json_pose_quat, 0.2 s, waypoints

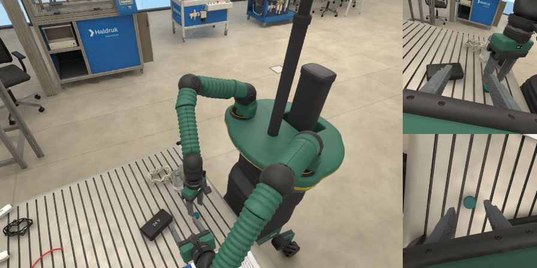R 465 68 64, 2 10 -99, 89 44 6, 56. L 561 169 160, -3 -91 -42, -100 4 0, 72. Base. Camera 728 604 1009, -36 -66 -66, -88 47 1
{"right": {"position": [0.465, 0.068, 0.064], "rotation": [0.020, -0.525, -0.850, -0.049], "gripper": 0.056}, "left": {"position": [0.561, 0.169, 0.160], "rotation": [0.387, 0.585, -0.608, 0.373], "gripper": 0.072}, "base": [0.000, 0.000, 0.000]}

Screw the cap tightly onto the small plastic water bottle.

{"right": {"position": [0.466, 0.071, 0.042], "rotation": [-0.001, -0.525, -0.851, -0.002]}, "left": {"position": [0.561, 0.170, 0.160], "rotation": [0.387, 0.584, -0.608, 0.373]}}
